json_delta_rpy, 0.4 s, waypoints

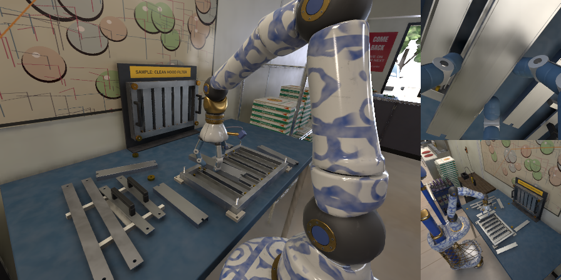R 432 -115 972, -5 0 -100, 0 100 0, 51, tips 0 -38 147, 26 16 146, -26 16 146. Base. Camera 77 333 1301, 59 -71 -39, -75 -66 7

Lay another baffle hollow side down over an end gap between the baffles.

{"arm": {"position": {"x": -8.0, "y": -33.5, "z": -46.1}, "rotation": {"roll": -0.4, "pitch": 0.1, "yaw": 0.0}, "grip": 0.25, "thumb": {"thumb_x": 0.0, "thumb_y": 15.6, "thumb_z": -4.1}, "index": {"index_x": -1.5, "index_y": -10.5, "index_z": -1.8}, "middle": {"middle_x": 2.5, "middle_y": -9.2, "middle_z": -2.6}}, "base": {"forward": 0.0, "left": -0.1, "turn_left": 0.0}}
